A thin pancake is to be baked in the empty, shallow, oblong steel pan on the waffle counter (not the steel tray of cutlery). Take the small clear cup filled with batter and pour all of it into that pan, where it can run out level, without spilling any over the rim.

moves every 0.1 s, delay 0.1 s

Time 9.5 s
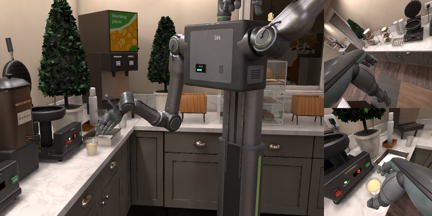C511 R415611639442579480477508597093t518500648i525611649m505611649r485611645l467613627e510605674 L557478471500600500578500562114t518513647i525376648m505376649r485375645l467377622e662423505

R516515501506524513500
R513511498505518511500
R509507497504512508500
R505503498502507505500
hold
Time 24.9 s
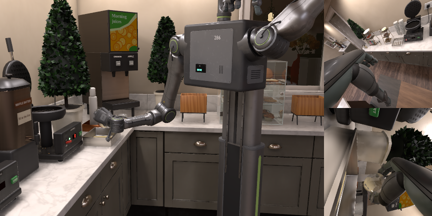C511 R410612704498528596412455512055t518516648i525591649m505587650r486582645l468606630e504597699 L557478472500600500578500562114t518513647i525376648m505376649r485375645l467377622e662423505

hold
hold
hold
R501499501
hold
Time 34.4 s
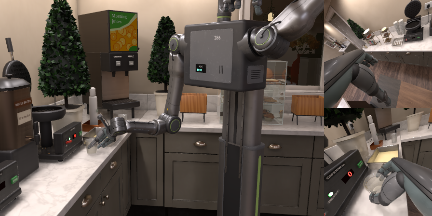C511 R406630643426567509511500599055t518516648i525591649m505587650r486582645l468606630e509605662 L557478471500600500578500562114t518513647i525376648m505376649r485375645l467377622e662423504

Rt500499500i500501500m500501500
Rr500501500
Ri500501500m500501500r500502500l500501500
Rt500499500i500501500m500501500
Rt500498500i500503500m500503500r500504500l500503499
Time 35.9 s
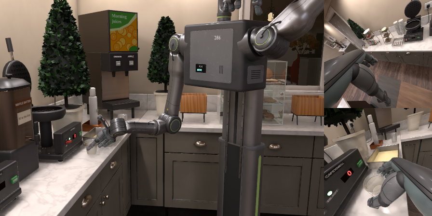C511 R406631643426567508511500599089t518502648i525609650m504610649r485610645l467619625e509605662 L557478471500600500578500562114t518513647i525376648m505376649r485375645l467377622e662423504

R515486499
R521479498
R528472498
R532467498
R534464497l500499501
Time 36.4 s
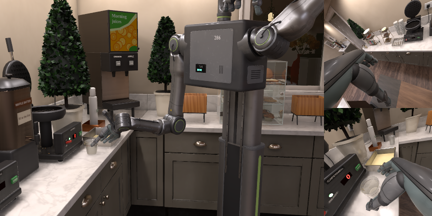C511 R413625642426567508511500599105t518494648i525617649m504617649r485617645l466623622e515606660 L557478471500600500578500562114t518513647i525376648m505376649r485375645l467377622e662423504

R534462497
R533462497l500498501
R530464498
R523470499l500498501
R516478500
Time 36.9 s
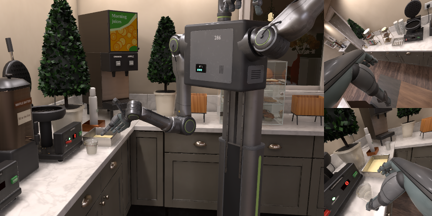C511 R426610640426567508511500599106t518494648i525617649m504617649r485617645l466621624e528606652 L557478471500600500578500562114t518513647i525376648m505376649r485375645l467377622e662423505

R509487501l501498501
Rl501498501
hold
hold
hold
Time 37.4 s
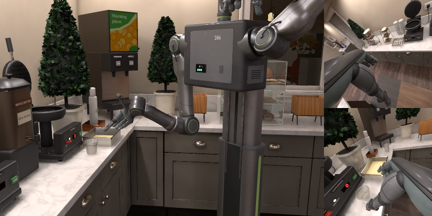C511 R430604640426567508511500599106t518494648i525617649m504617649r485617645l467618625e532605648 L557478471500600500578500562114t518513647i525376648m505376649r485375645l467377622e662423505

hold
hold
hold
hold
hold
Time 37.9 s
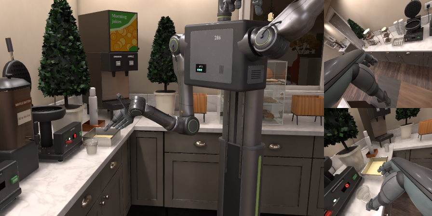C511 R430604640426567508511500599106t518494648i525617649m504617649r485617645l467618625e533605648 L557478471500600500578500562114t518513647i525376648m505376649r485375645l467377622e662423505

hold
hold
hold
hold
hold
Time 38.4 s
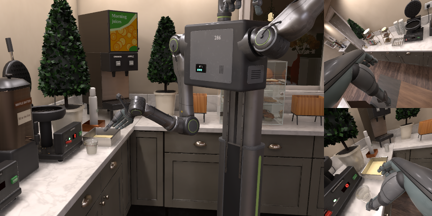C511 R430604640426567508511500599106t518494648i525617649m504617649r485617645l467618625e533605648 L557478471500600500578500562114t518513647i525376648m505376649r485375645l467377622e662423505

hold
hold
hold
hold
hold
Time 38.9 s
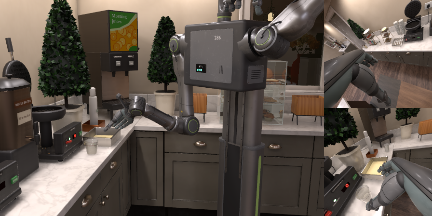C511 R430604640426567508511500599106t518494648i525617649m504617649r485617645l467618625e533605648 L557478471500600500578500562114t518513647i525376648m505376649r485375645l467377622e662423505

done
